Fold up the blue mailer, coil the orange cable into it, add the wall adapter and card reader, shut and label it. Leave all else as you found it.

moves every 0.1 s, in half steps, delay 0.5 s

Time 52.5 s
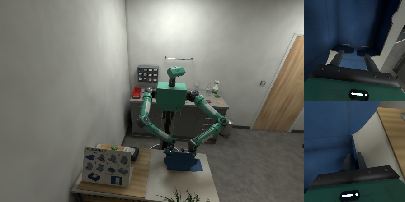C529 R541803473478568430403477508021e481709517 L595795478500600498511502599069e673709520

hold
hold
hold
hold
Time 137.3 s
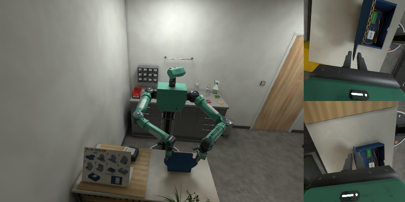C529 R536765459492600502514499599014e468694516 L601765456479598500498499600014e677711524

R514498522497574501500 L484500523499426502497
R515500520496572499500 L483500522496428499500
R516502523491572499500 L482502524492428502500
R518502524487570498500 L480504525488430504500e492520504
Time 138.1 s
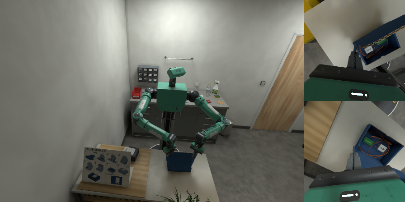C529 R540765466496600505588501548002e466698517 L597765464487597480419501559002e680717529

R510520536463532494500 L489524538463472511500
R507526536459520496500 L493530539460482509500
R506532538457508500500 L496534538457492507500
R504536537454502500500 L498540539456498504500
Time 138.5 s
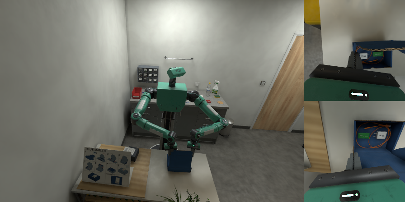C529 R545767472499599489600501500002e463700519 L594767470497592460401502512002e679723533

R503538536454500503500 L499544538454502503500
R501540530454500503500 L498546535456502501500e507538553
R503538524459500504500e520536506 L498542528460502502500e500532543
R502532518467500502500e536496486 L497536522467502502500
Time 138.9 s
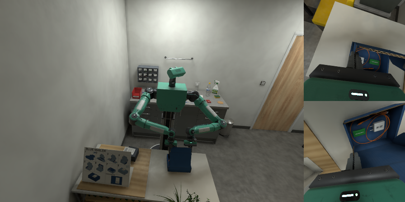C529 R546771478498593464599496485002e459704521 L593771476499579438400496497002e682731542

R502518511480500501500e533476479 L495524514481504499500
Re519480486
L495504504501502498500
R500498500500500500500
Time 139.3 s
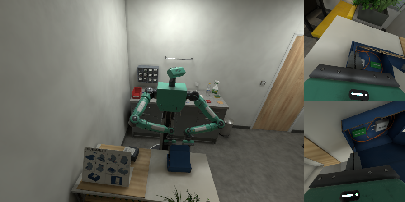C529 R547780484497577436599493487002e460712524 L593779483498554416400493498002e683739553

hold
hold
L495504504503502499514
hold
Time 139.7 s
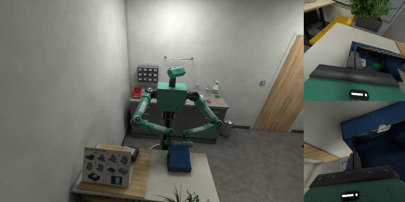C529 R547783486497568427599492488002e464709521 L593783484497543410400492499002e683741556

hold
L499500502
L501496506
L501486527
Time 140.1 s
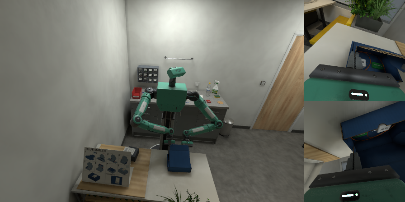C529 R547783486497568427599491488002e464709521 L593783485497543410400492499006e683742556

L504474548504502498500
L525464546524514490500
L549460524542530480500
L568462495543542483500
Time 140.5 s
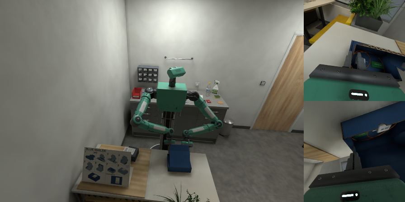C529 R547783486497568427599492488002e464709521 L593783485497544410400492500016e683742556

L572466476536548490500
L552460463536546493500
L523450455539542492500
L500448454539542492500
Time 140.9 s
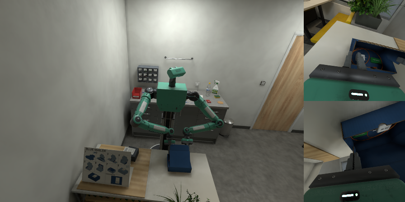C529 R547783486496568427599492488002e464709521 L596778492493553416400496506016e692732557

L490456457538546501500
L484462460535548512500
L474470460535552519500e470502451
L452484460539560524500
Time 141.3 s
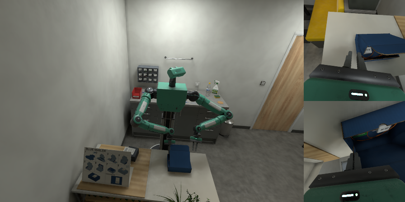C529 R547783486496568427599492488002e464709521 L608771487475575439407499537016e705707557

L428498461542566531540
L409510460539566539540
L404526464534560542540
L405542472531552540540
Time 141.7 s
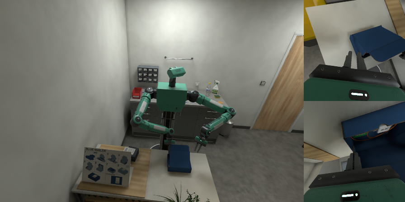C529 R547783486496568427599492488002e464709521 L606762477455586476428481567016e702701548

L414552481527542535540
L425560486520530523521
L438566492513520513500
L458568501505510503500
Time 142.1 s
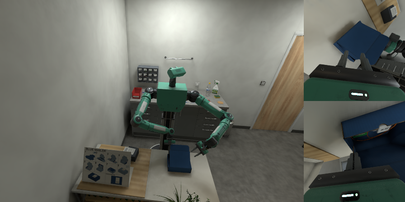C529 R547783486496568427599492488002e464709521 L592763469436574520467450580061e681713528

L474564509
L488546514e476514500
R501500503500500500514 L494530515e491508503
L498512511
